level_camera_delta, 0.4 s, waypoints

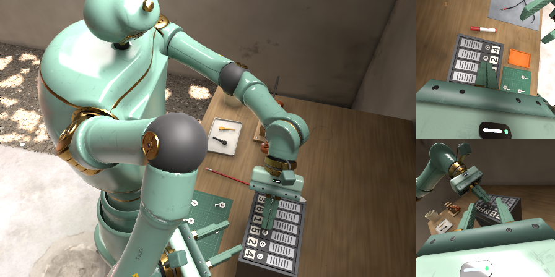R 41 632 307, 88 12 46, 45 14 -88, 45. L 133 681 367, -18 78 -60, -95 2 30, 1. Camera 882, 0 73 68, 100 0 0

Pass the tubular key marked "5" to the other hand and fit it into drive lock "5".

L500506500500500500499
